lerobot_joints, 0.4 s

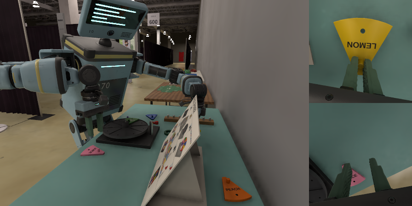R joints 112 68 -90 126 -91 89 53, 392 -307 167, 0 0 -100, 9 -100 0, 32. L joints 98 27 -86 72 78 -84 57, 588 183 56, 0 0 -100, -20 98 0, 11. Torso joints 444. Base. Camera 915 -635 433, -58 77 -27, 80 60 0
{"right_j1.pos": 111.5, "right_j2.pos": 68.4, "right_j3.pos": -90.2, "right_j4.pos": 126.1, "right_j5.pos": -90.8, "right_j6.pos": 89.4, "right_j7.pos": 52.8, "right_grip.pos": 30, "left_j1.pos": 97.5, "left_j2.pos": 27.3, "left_j3.pos": -85.7, "left_j4.pos": 72.1, "left_j5.pos": 78.2, "left_j6.pos": -83.6, "left_j7.pos": 56.7, "left_grip.pos": 10, "t1.pos": 444.4, "forward.pos": 0.0, "left.pos": 0.0, "turn_left.pos": 0.0}

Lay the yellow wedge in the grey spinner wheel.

{"right_j1.pos": 111.5, "right_j2.pos": 68.4, "right_j3.pos": -90.3, "right_j4.pos": 126.1, "right_j5.pos": -90.9, "right_j6.pos": 89.3, "right_j7.pos": 52.7, "right_grip.pos": 30, "left_j1.pos": 98.0, "left_j2.pos": 33.4, "left_j3.pos": -86.4, "left_j4.pos": 91.9, "left_j5.pos": 78.1, "left_j6.pos": -85.8, "left_j7.pos": 48.9, "left_grip.pos": 0, "t1.pos": 444.6, "forward.pos": 0.0, "left.pos": 0.0, "turn_left.pos": 0.0}
